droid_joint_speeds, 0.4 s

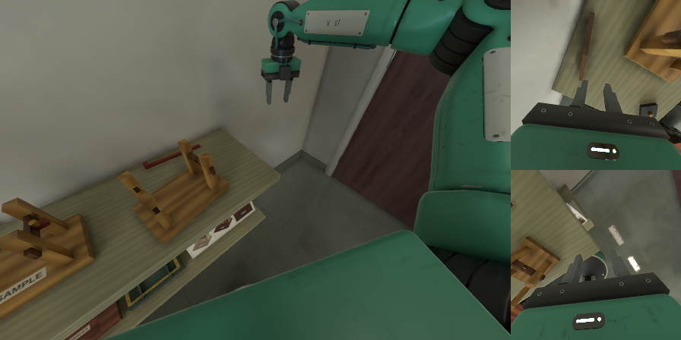R joints 124 37 -120 81 -63 87 39, 661 -267 273, 0 0 -100, -4 -100 0, 52. L joints 111 85 -110 59 -84 91 -74, 457 818 133, 5 -7 -100, -74 -67 1, 31. Torso joints 558. Base. Camera 130 -21 547, 64 -20 -74, -30 -96 0

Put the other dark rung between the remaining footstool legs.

[0.01, 0.01, 0.00, 0.01, 0.00, 0.00, 0.00, 0.53, -0.34, -0.36, -0.43, -0.68, 0.47, -0.42, -0.53, 0.72, -0.004, 0.000, 0.000, 0.000]
